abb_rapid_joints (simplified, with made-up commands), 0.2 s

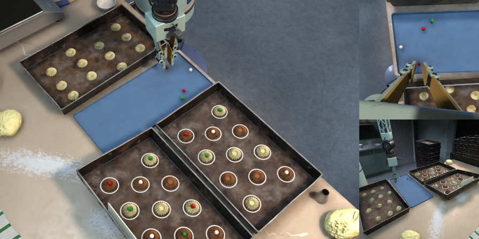R joints 73 39 140 1 2 -32, 175 -477 923, 0 0 -100, -67 -74 0, 23. Torso joints 222. Base. Camera 534 -1454 2111, -16 52 -84, 95 31 1
MoveAbsJ [73.1,38.5,139.7,0.9,1.9,-32.0], v10, fine, tool0;
g_MoveTo 22.9;
Set_torso [222.0];
Set_base [0.0,0.0,0.0];

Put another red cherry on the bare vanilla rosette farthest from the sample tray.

MoveAbsJ [73.1,40.0,139.7,1.1,0.4,-32.2], v30, fine, tool0;
Set_base [0.1,0.0,0.0];
